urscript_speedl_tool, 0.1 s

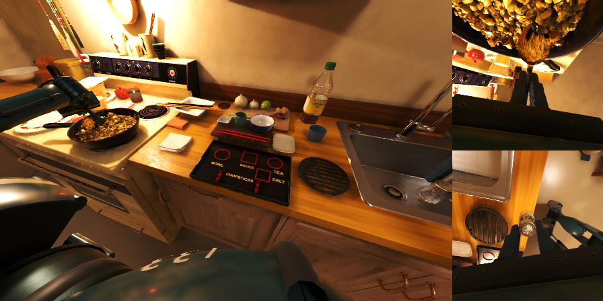R 410 235 165, 0 100 1, 8 1 -100, 28. L -560 281 537, -62 58 53, -65 1 -76, 8. Base. Head 20 42. Camera 422, 0 67 74, 100 0 0

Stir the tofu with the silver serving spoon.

speedl(in_tool([0.000, 0.000, 0.000, 0.00, 0.00, 0.00]), a=5) # right
rq_move(211) # right
speedl(in_tool([-0.043, -0.121, 0.067, 0.00, 0.00, 0.00]), a=5) # left
rq_move(255) # left
set_base([0.000, 0.000, 0.00])
set_head([0.00, 0.00])
